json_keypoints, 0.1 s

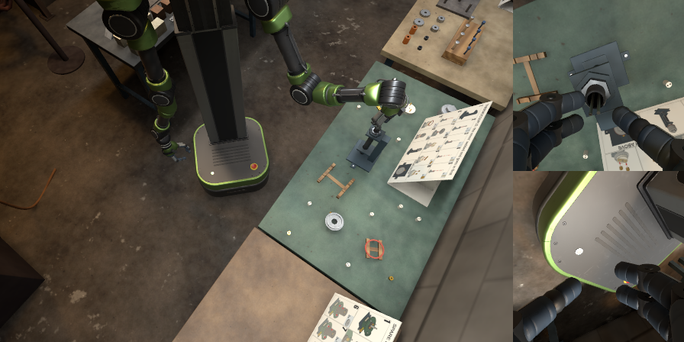R 100 -252 465, -4 54 -84, -72 57 40, 29, tips 0 -24 145, 12 23 147, -12 23 146. L 392 622 1014, -2 -2 -100, -34 94 -2, 24, tips 0 21 145, 12 -20 146, -12 -20 146. Base. Camera 959 50 2042, -40 5 -92, 16 99 -2
{"right": {"points": [105.0, -316.7, 566.5, 117.8, -266.5, 455.5, 82.1, -238.5, 475.1], "thumb": [0.0, -23.8, 144.8], "index": [11.5, 22.7, 146.5], "middle": [-11.5, 22.5, 146.3]}, "left": {"points": [394.7, 625.4, 1133.8, 385.0, 643.3, 1013.5, 400.0, 601.7, 1014.2], "thumb": [0.0, 21.0, 145.1], "index": [11.5, -20.4, 146.3], "middle": [-11.5, -20.2, 146.3]}, "base": [0.0, 0.0, 0.000]}

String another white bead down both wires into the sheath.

{"right": {"points": [104.8, -316.8, 566.5, 117.4, -266.4, 455.6, 82.1, -238.7, 475.0], "index": [11.5, 22.8, 146.5], "middle": [-11.5, 22.6, 146.2]}, "left": {"points": [357.6, 614.0, 1165.8, 352.2, 647.9, 1048.8, 374.8, 610.4, 1045.1], "thumb": [0.0, 21.6, 145.0], "index": [11.5, -20.5, 146.3], "middle": [-11.5, -20.5, 146.3]}}
